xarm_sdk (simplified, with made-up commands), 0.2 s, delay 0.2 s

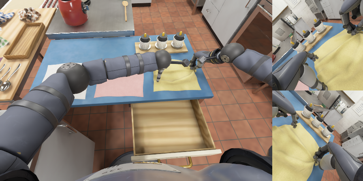R 560 -359 904, 1 0 -100, 99 17 1, 0, tips 17 50 121, 24 55 125, 7 49 123, -10 43 56, -22 42 51. L 567 -166 887, 2 0 -100, -98 18 -2, 92, tips 15 7 124, 24 -101 126, 6 -100 125, -10 -40 66, -22 -39 59. Base. Head -5 58. Camera 119 -6 1429, 53 -5 -85, -9 -100 0
right.set_servo_cartesian([559.6, -358.7, 904.1, 179.5, -0.1, 99.8])
right.set_gripper_position(0)
right.move_thumb(17.2, 50.1, 120.7)
right.move_index(24.5, 55.1, 125.2)
right.move_middle(6.6, 49.2, 122.7)
right.move_ring(-10.1, 42.6, 55.9)
right.move_little(-21.9, 42.1, 51.2)
left.set_servo_cartesian([567.1, -166.2, 887.2, -179.0, 0.0, -100.5])
left.set_gripper_position(814)
left.move_thumb(15.0, 6.6, 124.3)
left.move_index(24.0, -100.6, 125.6)
left.move_middle(5.8, -100.2, 125.5)
left.move_ring(-9.7, -40.5, 65.8)
left.move_little(-21.7, -39.4, 59.2)
base.move(0.0, 0.0, 0.0)
head.move(-5.0, 57.9)

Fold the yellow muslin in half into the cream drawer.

right.set_servo_cartesian([559.6, -358.8, 904.1, 179.5, -0.1, 99.8])
right.move_thumb(18.6, 65.4, 112.5)
right.move_index(20.7, 41.7, 119.4)
right.move_middle(5.2, 42.7, 119.1)
right.move_ring(-10.3, 42.9, 55.6)
right.move_little(-21.3, 41.6, 51.4)
left.set_servo_cartesian([566.7, -166.7, 878.4, -179.0, 0.1, -100.4])
left.move_thumb(14.8, 6.6, 124.3)
left.move_index(24.0, -100.6, 125.5)
left.move_middle(5.8, -100.0, 125.5)
left.move_ring(-9.8, -40.5, 66.0)
left.move_little(-21.6, -39.4, 58.9)
base.move(-0.1, 0.0, 0.0)
